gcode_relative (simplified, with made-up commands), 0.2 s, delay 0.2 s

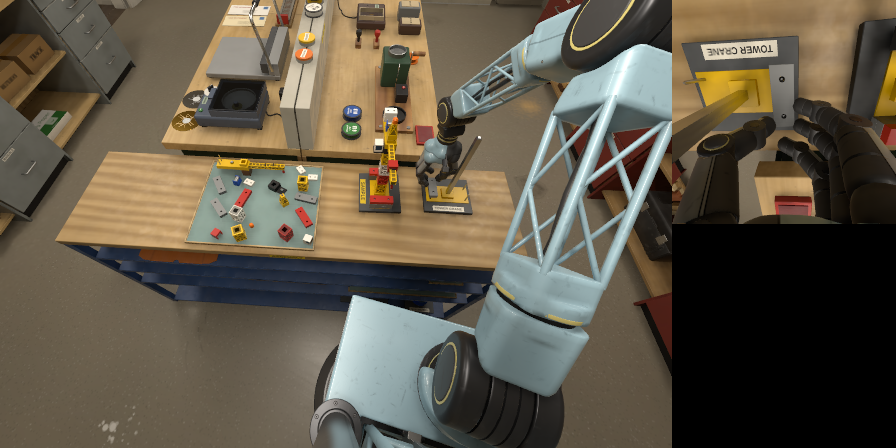R 725 69 891, 0 -5 -100, -11 99 -5, 23, tips 0 -23 175, 30 20 178, 0 23 178, -30 2 175. Base. Camera 4 222 1703, 47 13 -87, 28 -96 0

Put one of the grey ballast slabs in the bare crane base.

G91 G1 X0.5 Y0.2 Z-12.2 A0.0 B0.0 C0.0 S7.6
